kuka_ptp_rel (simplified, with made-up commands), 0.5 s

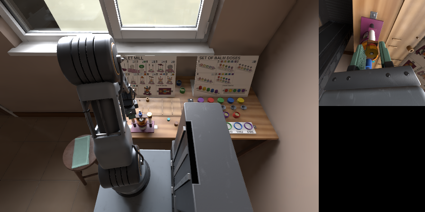R joints 81 21 134 0 25 -103, 111 -316 894, 0 0 -100, 38 -92 0, 33. Torso joints 529. Base. Head -89 54. Camera -59 94 1547, 1 -58 -81, -100 -2 0

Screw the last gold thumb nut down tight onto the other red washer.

PTP_REL {A1 0.18, A2 0.12, A3 -0.14, A4 0.51, A5 0.13, A6 -46.29}
GRIP(19.1)
